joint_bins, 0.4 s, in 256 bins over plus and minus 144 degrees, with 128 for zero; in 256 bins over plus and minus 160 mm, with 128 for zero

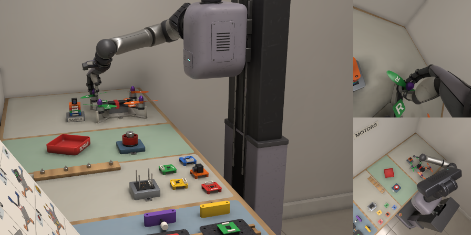R joints 138 105 27 126 -144 -92 102, 357 -410 71, 0 1 -100, 29 -96 -1, 19, tips 13 23 105, 20 54 105, 5 56 105, -9 36 48. Torso joints 796. Base. Camera 571 1314 523, -28 -91 -31, -95 30 -1

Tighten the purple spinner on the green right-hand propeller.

128 129 129 128 128 129 126 58 128 128 128 128 129 128 128 128 128 128 128 128 128 128 128 128
